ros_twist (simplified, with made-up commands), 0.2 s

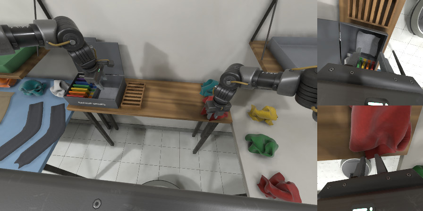R 541 -247 29, 0 -4 -100, 18 -98 4, 27. L 596 341 173, 21 0 -98, -98 0 -21, 50. Base. Head 6 54. Camera 122 7 680, 58 6 -81, 10 -99 0

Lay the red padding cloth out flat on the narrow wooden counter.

right_twist: {linear: {x: 0.000, y: 0.000, z: -0.007}, angular: {x: 0.00, y: 0.00, z: 0.00}}
right_gripper: {position: 0.027}
left_twist: {linear: {x: 0.000, y: 0.000, z: 0.000}, angular: {x: 0.00, y: 0.00, z: 0.00}}
left_gripper: {position: 0.050}
cmd_vel: {linear: {x: 0.000, y: 0.000}, angular: {z: 0.00}}
head: {pan: 0.00, tilt: 0.00}
